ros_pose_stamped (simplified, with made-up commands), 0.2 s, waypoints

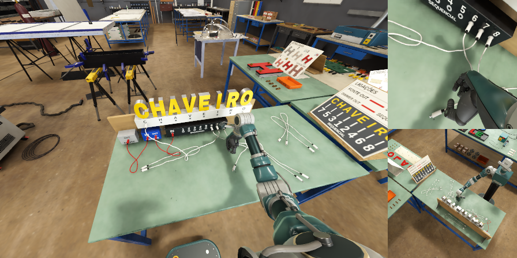R 497 -306 46, -60 13 -79, 79 -5 -61, 11, tips 17 29 106, 17 65 108, 6 44 74, -10 40 66, -21 39 60. Base. Head -11 46. Camera 133 -20 670, 68 -14 -72, -20 -98 0
pose: {position: {x: 0.4966, y: -0.3059, z: 0.0460}, orientation: {x: -0.700, y: -0.635, z: 0.192, w: 0.264}}
gripper: {position: 0.0107}
thumb: {thumb_x: 0.0174, thumb_y: 0.0288, thumb_z: 0.1062}
index: {index_x: 0.0174, index_y: 0.0653, index_z: 0.1077}
middle: {middle_x: 0.0065, middle_y: 0.0437, middle_z: 0.0738}
ring: {ring_x: -0.0101, ring_y: 0.0400, ring_z: 0.0661}
little: {little_x: -0.0211, little_y: 0.0388, little_z: 0.0597}
base: {forward: 0.0000, left: 0.0000, turn_left: 0.000}
head: {pan: -0.200, tilt: 0.799}

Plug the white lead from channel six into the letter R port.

pose: {position: {x: 0.4637, y: -0.3161, z: 0.0255}, orientation: {x: -0.489, y: -0.802, z: 0.084, w: 0.333}}
gripper: {position: 0.0104}
thumb: {thumb_x: 0.0167, thumb_y: 0.0294, thumb_z: 0.1059}
index: {index_x: 0.0173, index_y: 0.0651, index_z: 0.1068}
middle: {middle_x: 0.0064, middle_y: 0.0438, middle_z: 0.0740}
ring: {ring_x: -0.0104, ring_y: 0.0403, ring_z: 0.0661}
little: {little_x: -0.0207, little_y: 0.0389, little_z: 0.0598}
base: {forward: 0.0001, left: 0.0000, turn_left: 0.001}
head: {pan: -0.199, tilt: 0.799}
